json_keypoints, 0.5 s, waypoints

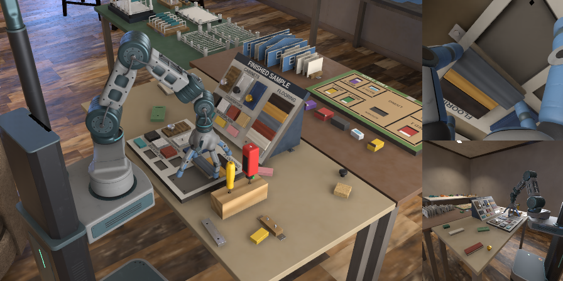R 401 -73 60, 0 1 -100, 15 99 1, 114, tips 0 -67 157, 110 0 149, 0 66 157, -109 0 149. Base. Camera -508 -1091 1137, 55 60 -58, 73 -69 -1
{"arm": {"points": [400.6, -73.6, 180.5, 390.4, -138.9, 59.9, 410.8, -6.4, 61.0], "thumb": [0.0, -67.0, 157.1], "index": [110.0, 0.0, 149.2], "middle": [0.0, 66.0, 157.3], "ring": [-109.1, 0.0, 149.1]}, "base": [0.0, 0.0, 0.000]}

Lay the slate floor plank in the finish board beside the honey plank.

{"arm": {"points": [402.4, -69.2, 166.4, 392.1, -131.4, 48.0, 410.2, -13.2, 44.8], "thumb": [0.0, -62.7, 157.1], "index": [109.9, 0.0, 149.3], "middle": [0.0, 58.9, 157.4]}}
